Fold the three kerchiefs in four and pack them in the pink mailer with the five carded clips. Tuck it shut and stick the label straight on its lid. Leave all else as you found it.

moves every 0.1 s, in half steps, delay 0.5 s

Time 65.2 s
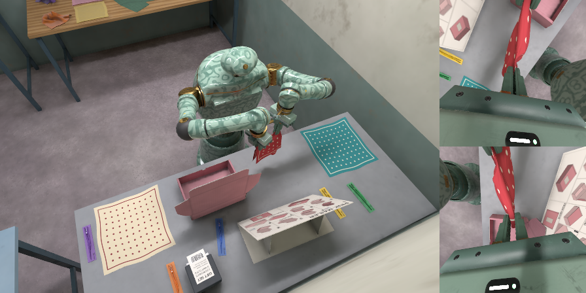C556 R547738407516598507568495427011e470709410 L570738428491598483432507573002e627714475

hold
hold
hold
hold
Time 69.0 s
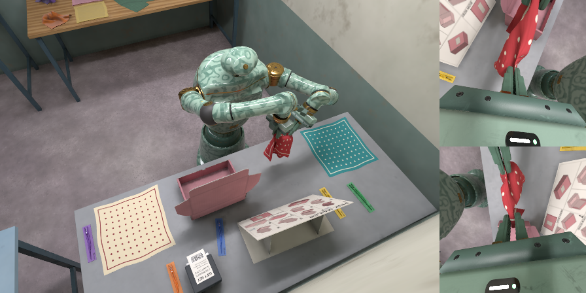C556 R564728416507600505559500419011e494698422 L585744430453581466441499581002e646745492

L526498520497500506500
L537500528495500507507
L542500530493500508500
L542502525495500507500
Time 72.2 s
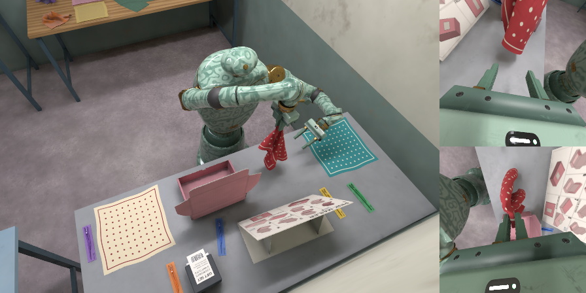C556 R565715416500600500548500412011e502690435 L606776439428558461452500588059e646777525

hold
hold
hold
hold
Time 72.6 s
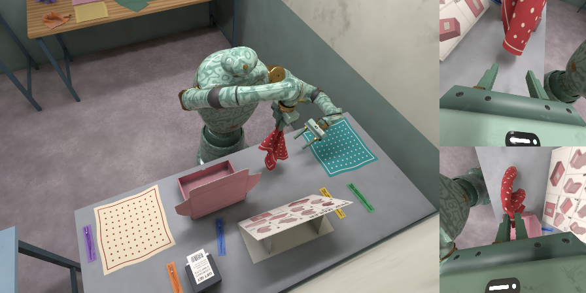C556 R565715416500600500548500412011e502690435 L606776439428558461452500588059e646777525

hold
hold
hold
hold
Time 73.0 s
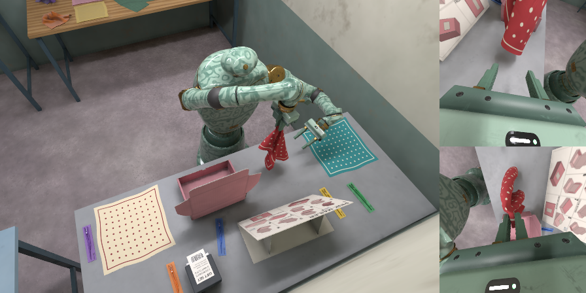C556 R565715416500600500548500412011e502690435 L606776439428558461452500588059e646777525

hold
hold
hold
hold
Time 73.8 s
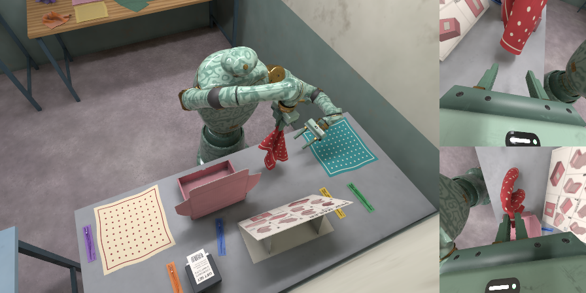C556 R565715416500600500548500412011e502690435 L606776439428558461452500588059e646777525

R495478503496490493500 L484496508494508514500
R494478505496488493500 L484496508494508514497
R496478505496488493500 L484496508494508514500
R496478505495488496500 L486494507494508514500
R496478505497490495500 L486496507494508514500
R495480503496490493500 L486496507494508514500
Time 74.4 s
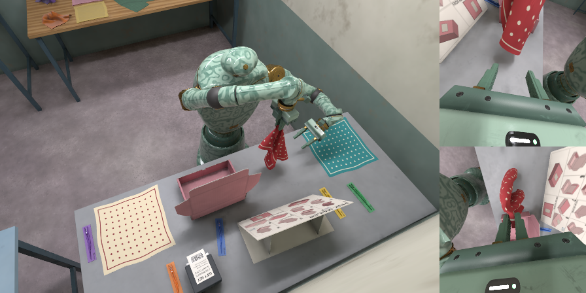C556 R564713416502600498551497414011e500688435 L605776439424553461454500589059e645779526

R495480503496488493500 L486496507496508513500
R495478503495488494500 L486496507496508513496
R496478505495490494500 L486496507494508514500
R496478505496490493500 L486496507494506514500
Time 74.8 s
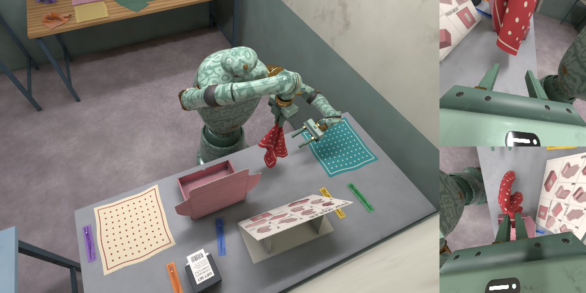C556 R563709417506600496557493418011e498687435 L602775441418544464459499591056e644781526

R495478503497490495500 L486496507494506514500
R496478505497488495500 L484494508494508514500
R496478505496488493500 L487496509493508513500
R496480505496490493500 L488496508495508512497
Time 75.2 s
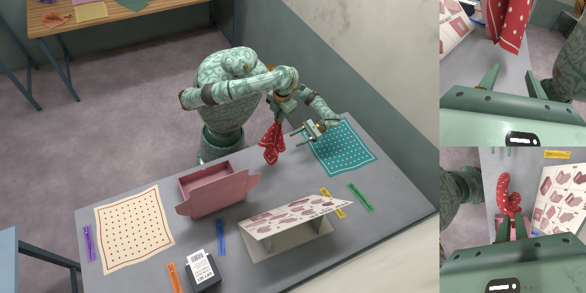C556 R562705417511599493563488424011e495685435 L599774442412535467465499594053e642784526

R496488502498494496500 L491498505497504508500
hold
hold
hold
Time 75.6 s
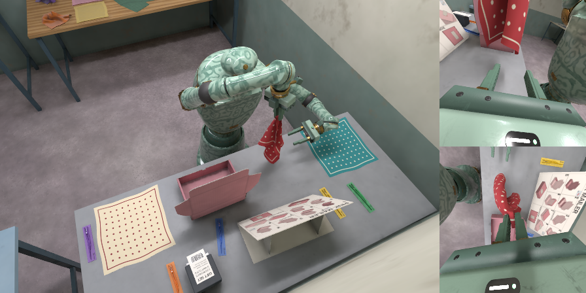C556 R561699418517598492569482430011e492683436 L596773444407522471470500595052e638789526

hold
hold
hold
hold
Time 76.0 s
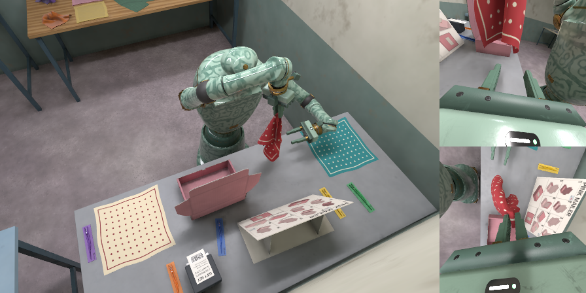C556 R561697419520598491571480433011e491682436 L594773445405517473473500596049e637790526

hold
hold
hold
hold
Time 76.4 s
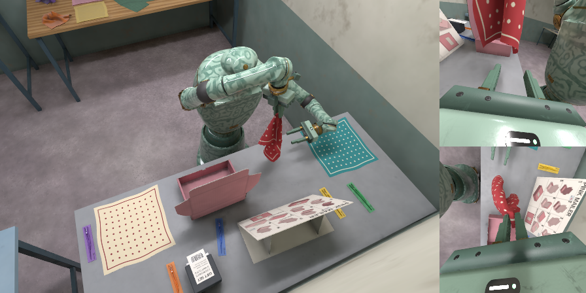C556 R561697419520598491571480433011e491682436 L594773445405518473473500596049e637790526

hold
hold
hold
hold
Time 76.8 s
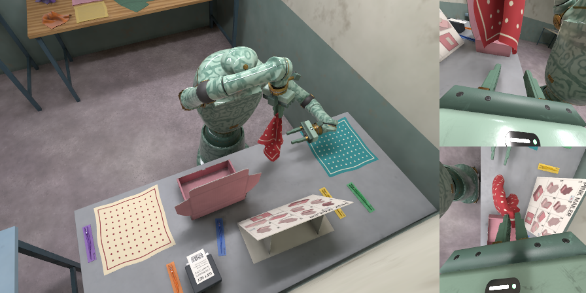C556 R561697419520598491571480433011e491682436 L594773445405518473473500596049e638790526

hold
hold
hold
hold
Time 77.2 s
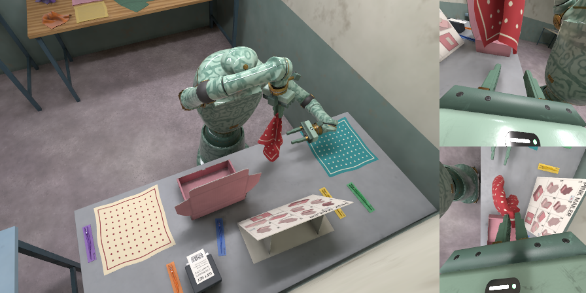C556 R561697419520598491571480433011e491682436 L594773445405518473473500596049e638790526

hold
L475500495500500500497e486514491
L452502489
L439502486500498500494
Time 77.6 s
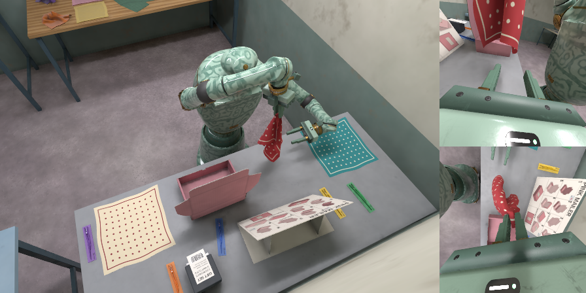C556 R561697419520598491571480433011e491682436 L594773445405518473473500596049e638790526

L443502486500496500492
L448502486
L451502487500498500500
L453502488500498500500
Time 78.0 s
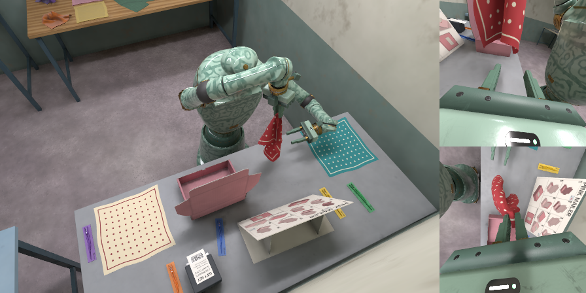C556 R561697419519598491571480433011e491682436 L591773444405517473473500596046e635792525

L459504490500496500500
L461502491
L463504490500498500497
L465502489
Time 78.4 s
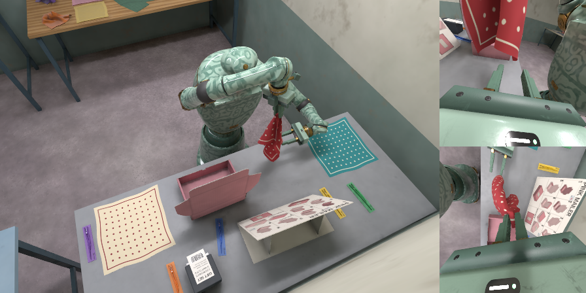C556 R561698419519598491571480433011e491682436 L581774441406518472471500596038e632796522

L466504491
L469504491
L471504492500498500500e477516487
L475504490e478514489
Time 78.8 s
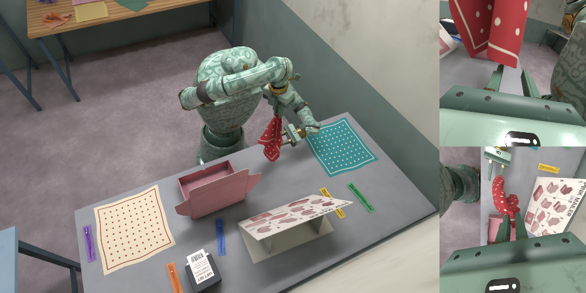C556 R561697419519598491571480433011e491682436 L571775439406518470469500595037e627799518

L478504493e484510490
L487502496e493504495
hold
hold
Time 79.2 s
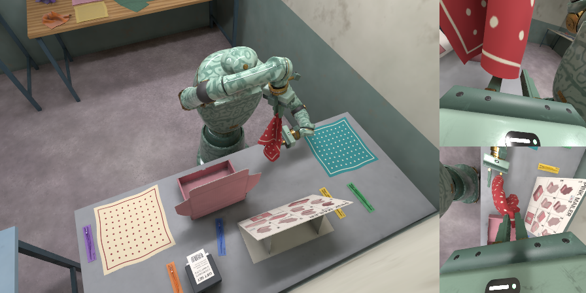C556 R561697419519598491571480433011e491682436 L564776437406518470469500595035e625801516

hold
hold
hold
hold
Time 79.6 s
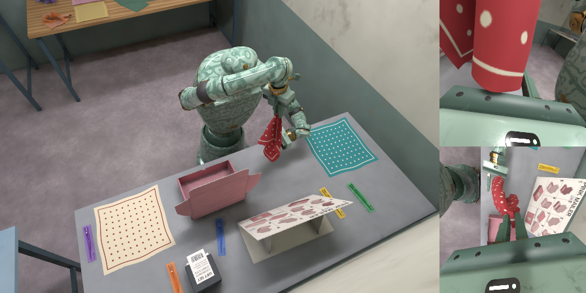C556 R561698419520598491571480433011e491682436 L560777435407518469468500595035e621803514

hold
hold
hold
hold
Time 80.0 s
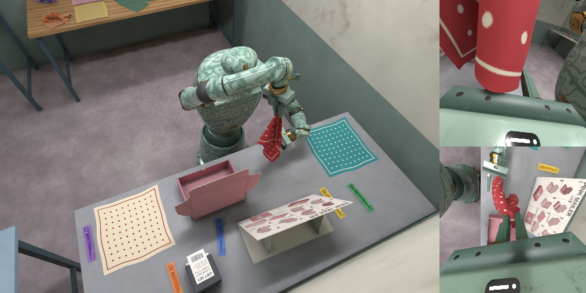C556 R561697419520598491571480433011e491682436 L560777435407518469468500595035e622803514

L500498500500500500483
hold
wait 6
L499500503500500500482
hold
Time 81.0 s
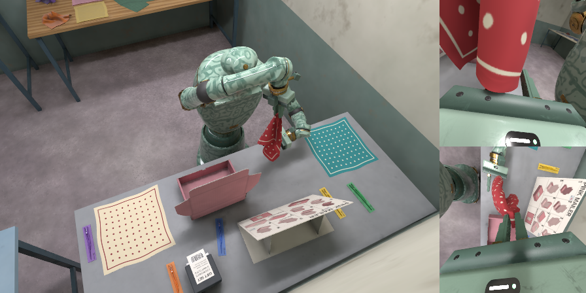C556 R561697419520598491571480433011e491682436 L560776435407518469468500595027e622803514

L500500500
hold
hold
hold
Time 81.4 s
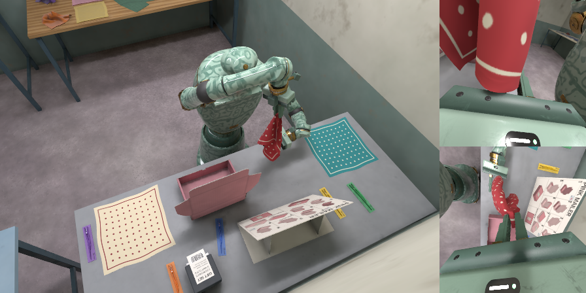C556 R561698419520598491571480433011e491682436 L560776435407518469468500595002e622803514

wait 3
R497500499500502500500 L522490509501500493500
R496502497500504500500 L547478516501500484500
R496504497501506502500 L559472519502498479500
R494508497501508502500 L558470517502498479500
R493508495501508502500 L553470515503500480500
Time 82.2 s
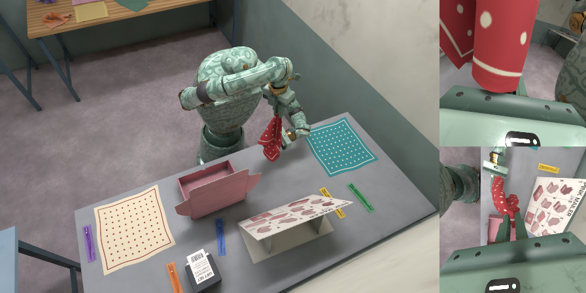C556 R561697419520598491571480433011e491682436 L560776435407518469468500595002e622803514

R491508496501506502500 L550468515503500480500
R492510497501506502500 L547468512502500479500
R492510497500506500500 L544466511502500479500
R491512496500506500500 L539464509502500479500
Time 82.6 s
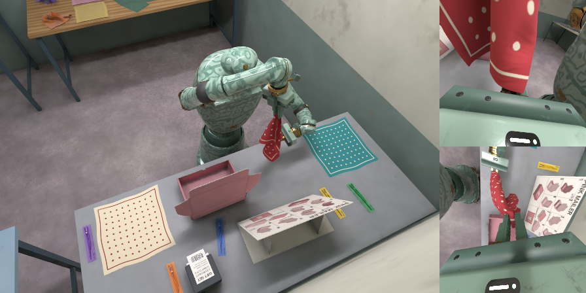C556 R560698418519598491569480430011e490683435 L569772438410528468467502594002e633794516

R491512496503506501500e492512484 L533464508503500480500
R491512496503506501500 L525462505502498479500
R491514496503506501500 L519462502502498479500
R489516497504506498500 L515456499500496478500
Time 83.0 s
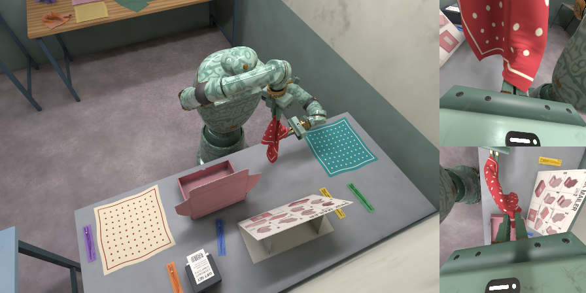C556 R559700417517598491566481427011e488683433 L580765441415542468468506594002e642781516

R487518497505506497500 L514450497496492475500
R487524496507506496500 L513444495495490473500e511440469
R486526494507506496500 L512440494497490472500
R483532493507506496500 L512436494498492474500
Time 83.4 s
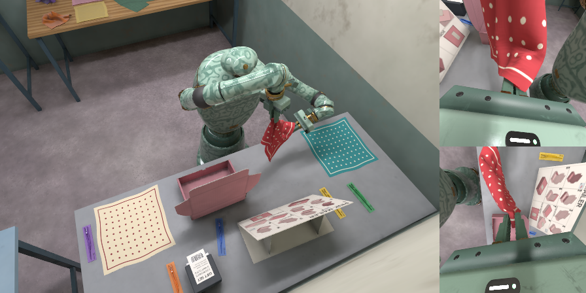C556 R557703416516598491563483424011e487685431 L586759442422554469468508594002e647772514

R482532496507504496500 L512432494496492475500
R482532496506504495500 L512432494495490473500
R484532495507506496500 L512434492495490473500
R484532495507506496500 L512436492496490475500
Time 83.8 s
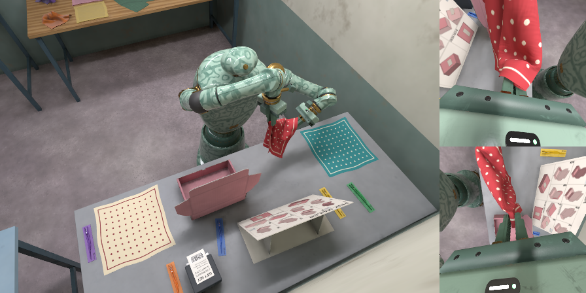C556 R555707415518598493559484421011e483688426 L589748441434566464465515593002e650760509

R485532497507506496500 L512440492496490475500
R485528497507504496500 L512446494495490473500
R487524497507504496500 L511454494495492473500
R492518497507506496500 L509464495495490473500
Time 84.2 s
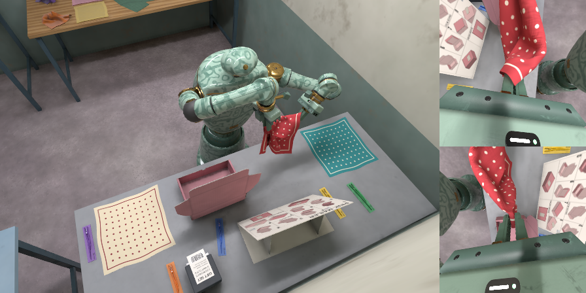C556 R552714414521598497556486418011e477694420 L592735440450576459463524590002e650744503

R495512498504506495514 L507474496496490475500
R497506499504504495500 L506484499497492481500
R498502501504502498519 L504492500498496488500
R496504502504502495500 L502494499
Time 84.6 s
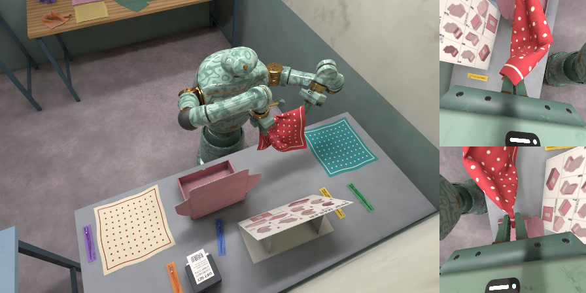C556 R548721413523597501552489415011e472700415 L595722438468583454462533586002e648728499

R491508505506502490503 L500488500
R477518507508500485500 L498472501
R463530510509500482500 L498454501
R455542512509500482500 L498444501
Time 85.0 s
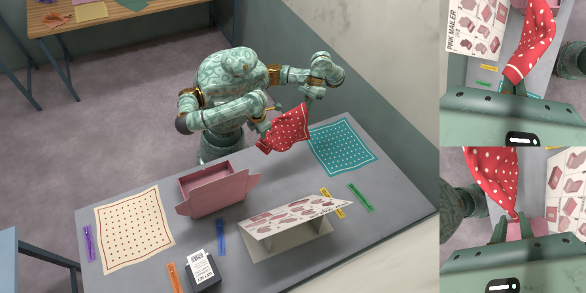C556 R547723413526596504548491413025e469704412 L596716437485586451463541583002e645718498

R455548512511500483505 L498446501
R465550511511500483500 L500458500
R479552511512502480500 L500472500
R492552511514502479500 L500486500
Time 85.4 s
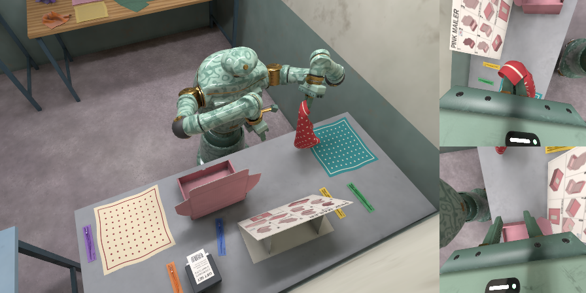C556 R544726414534594508547491412045e461712409 L597712437488586450463543583002e643713498

R503550510516500478500
R510550511518500477500
R513554511518502477500
R515556512517502476500
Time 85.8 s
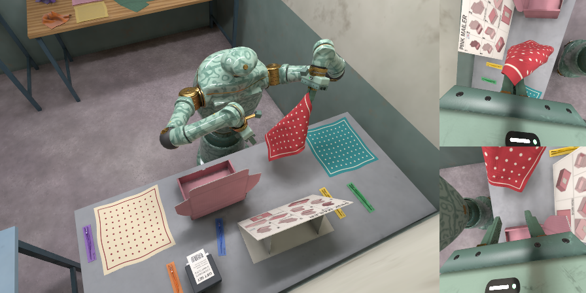C556 R536737416546588514545491411050e448727406 L597702437488586451464542583002e640707498

R521558514517502476500
R528562515517500476500
R532564515518502477500
R538566517516502478500
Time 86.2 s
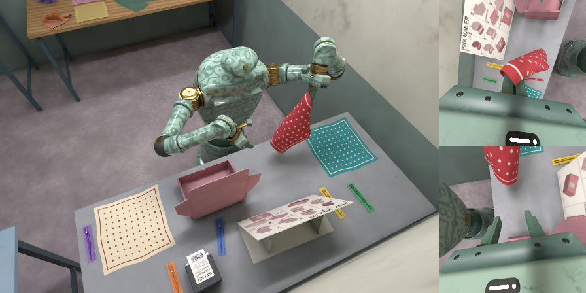C556 R536746418558578522543493410050e442738406 L597701437488586450463543583002e640706498

R540562517514502479500
R529540512510502484500
hold
R500500500500500500500
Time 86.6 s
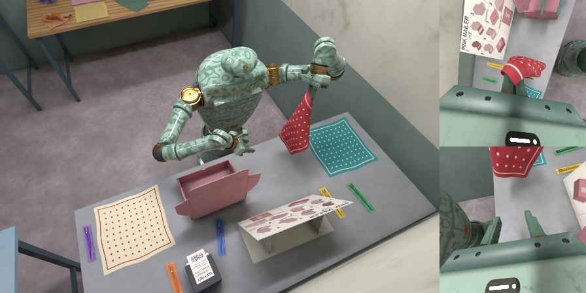C556 R541759421571564530541497409050e438754409 L597701437488586450463543583002e640706498

hold
R500500500
hold
hold
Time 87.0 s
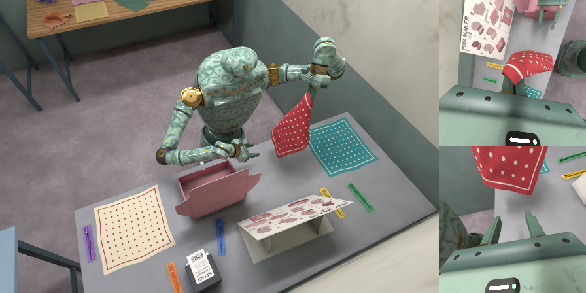C556 R548771424579550535540500408050e438768413 L597701437488586450463543583002e640706498

hold
hold
hold
hold
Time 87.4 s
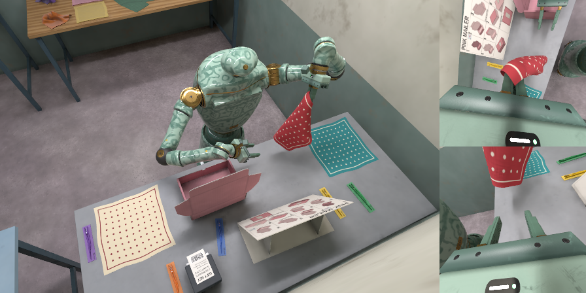C556 R548771424579550535540500408050e438768413 L597701437488586450463543583002e640706498

hold
hold
hold
hold
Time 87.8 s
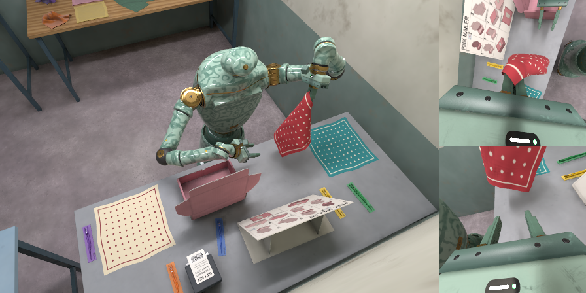C556 R548771424579551535540500408050e438768413 L597701437488586450463543583002e640706498

hold
hold
hold
hold
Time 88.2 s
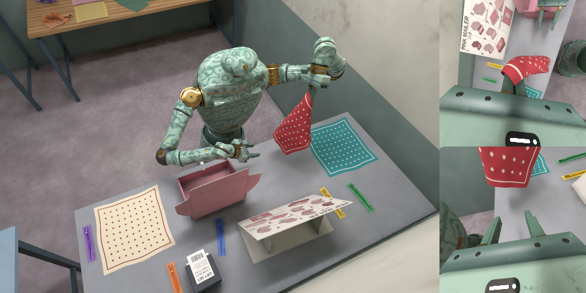C556 R548771424579551535540500408050e438768413 L597701437488586450463543583002e640706498

hold
hold
hold
hold
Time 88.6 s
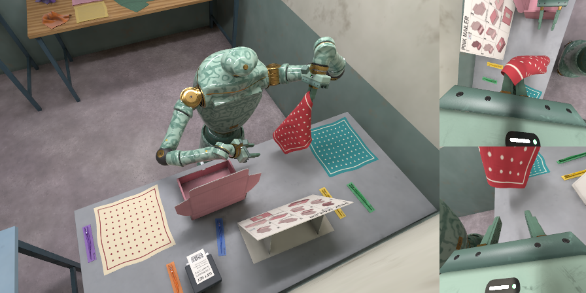C556 R548771424579551535540500408050e438768413 L597701437488586450463543583002e640706498

hold
hold
hold
hold
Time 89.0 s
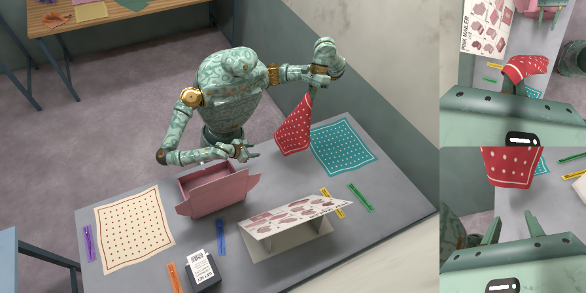C556 R548771424579551535540500408050e438768413 L597701437488586450463543583002e640706498

hold
hold
hold
hold
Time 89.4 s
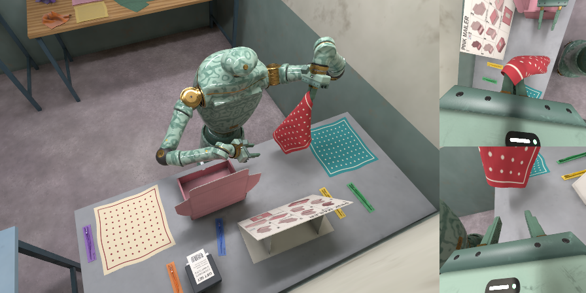C556 R548771424579551535540500408050e438768413 L597701437488586450463543583002e640706498

hold
hold
hold
hold
